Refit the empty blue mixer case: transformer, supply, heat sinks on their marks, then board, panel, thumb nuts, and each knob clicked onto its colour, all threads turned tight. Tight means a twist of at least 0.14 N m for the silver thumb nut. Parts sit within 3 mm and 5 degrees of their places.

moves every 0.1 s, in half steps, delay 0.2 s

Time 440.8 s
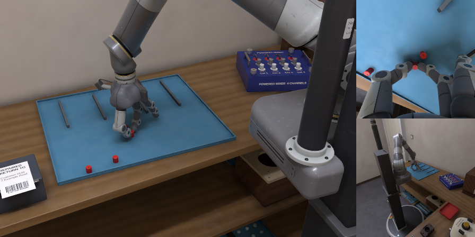C533 R469676513502600504543496590011t500481675i530608670m500514676r470606671e516535461

R517422510500496500500m500486495r500496502
R530406523500494500500t500509497r500495502
R554412540499490498500
R576430557499484498500
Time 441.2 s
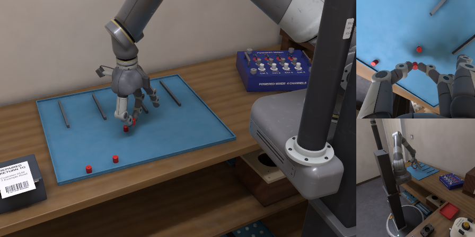C533 R472663515501600504541496591010t500481675i530608670m500514677r470600674e521529460

R591458569499480498500m500486494r500497501
R601480574499480498500
R602494575502480499500
R601498574502478499500
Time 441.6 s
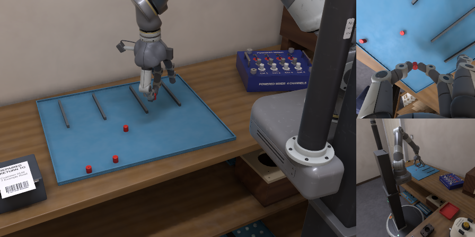C533 R490650528501600504530496595010t500481675i530608670m500514677r470595676e534516465

R602500575499478498500
R602500575499478498500
R601500577500480500500e536496546
R601498574502480499500
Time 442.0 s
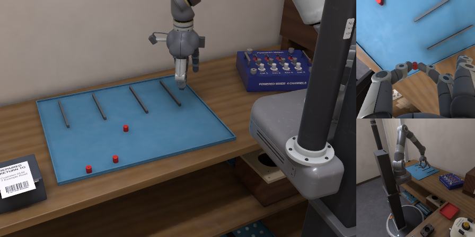C533 R512649544500600504513496599010t500481675i530608670m500514677r470594676e544512477

R601500574502480499500
R602500575500480500500
R602500575500478500500
R601498577502478499500
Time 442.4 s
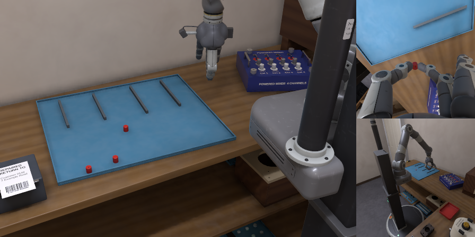C533 R535649561500600505497495600010t500481675i530608670m500514677r470594676e553512488

R600500575502480499500
R602500575502480499500
R602500575500478500500
R601500574500478500500
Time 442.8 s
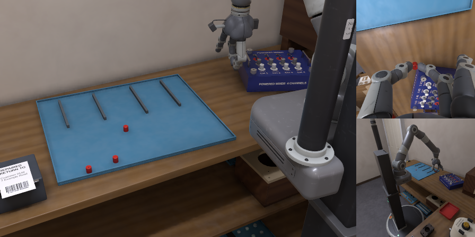C533 R558649578499600505481495598010t500481675i530608670m500514677r470594676e563514500

R600500575502480499500
R602500575502480499500
R602500575500478500500e550536553
R602500575500478500500e552542552
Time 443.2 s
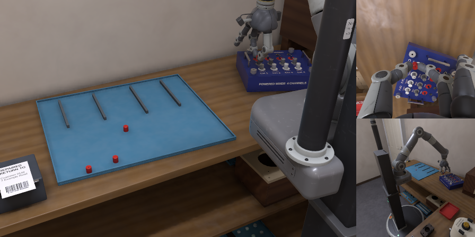C533 R580649595499600504464495593010t500481675i530608670m500514677r470594676e574519512

R600500575503480501500e557546551
R598500573503480501500e559550547
R591508566502482499500e555554545
R573520554502484499500e547554541
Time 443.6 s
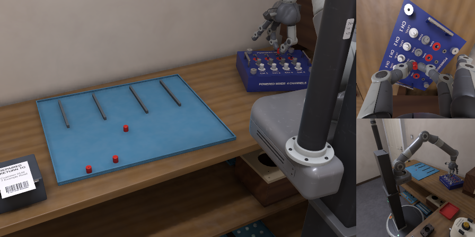C533 R603649612498600504449496586010t500481675i530608670m500514677r470594676e586529524

R541528532e528540527
R516528513503498501500e510524515
R502518503e502510506
R500508500502500499500
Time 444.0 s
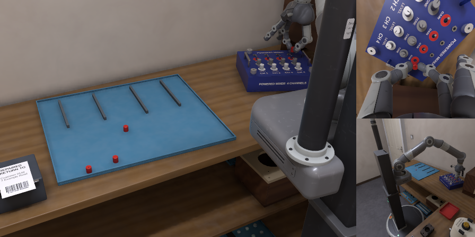C533 R617654622497600503441496581010t500481675i530608670m500514677r470594676e597540533

hold
hold
hold
hold
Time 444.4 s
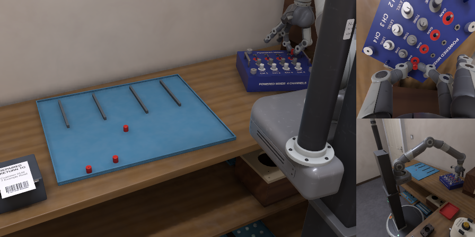C533 R617656622498600504441495581010t500481675i530608670m500514677r470594676e597542534

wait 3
R497508499498498501500
R494514499
R497516499
R500514500
R500508500
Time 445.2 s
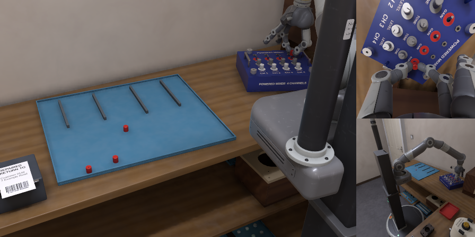C533 R616657622497600504441495580010t500481675i530608670m500514677r470594676e597543534

hold
hold
R500500500
hold
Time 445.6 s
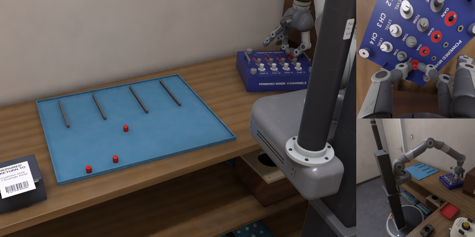C533 R616659622497600504441495580010t500481675i530608670m500514677r470594676e597544535

hold
Rt500505498m500493497
R500502500t500501500m500499500
R500504500t500498500m500501500
